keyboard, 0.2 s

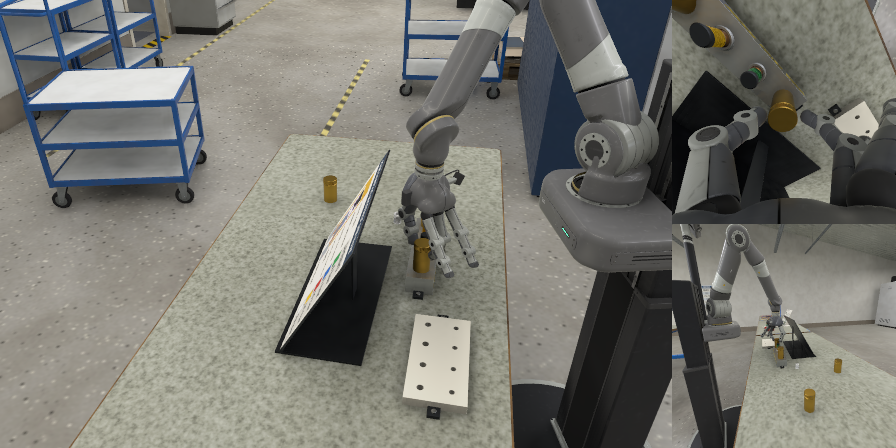R 182 737 1075, 0 100 0, 53 0 -85, 46, tips 0 -36 176, 30 124 157, 0 33 178, -30 117 163. Base. Camera 854, -1 54 84, 100 2 0

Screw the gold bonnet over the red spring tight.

> x1 thumb 0 2 0 middle 0 -2 0 ring 0 1 -1
